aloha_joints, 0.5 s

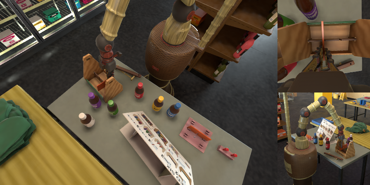R joints 19 14 37 100 3 25 -14, 526 -166 107, 9 -1 -100, -14 -99 -1, 5. Torso joints 268. Base. Camera 795 222 812, -39 -22 -89, -60 79 6
[0.337, 0.248, 0.640, 1.737, 0.059, 0.429, -0.246, 0.04, 0.268, 0.000, 0.000, 0.000]

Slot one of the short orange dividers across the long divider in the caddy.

[0.328, 0.317, 0.620, 1.678, 0.023, 0.510, -0.204, 0.00, 0.268, 0.000, 0.000, 0.000]
